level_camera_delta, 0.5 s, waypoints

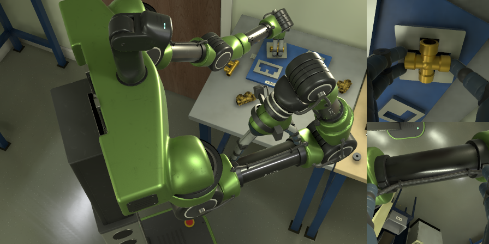R 132 992 532, 0 100 0, 94 0 33, 126, tips 0 -75 146, 12 74 147, -12 74 147. L 302 1613 1327, 4 100 -3, 10 3 99, 51, tips 0 34 145, 12 -34 147, -12 -34 147. Base. Camera 2531, -5 85 52, 100 5 0

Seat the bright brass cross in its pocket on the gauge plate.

R500500500500500500500 L500501499500500500485t500490498i500508499m500509499 B500500500
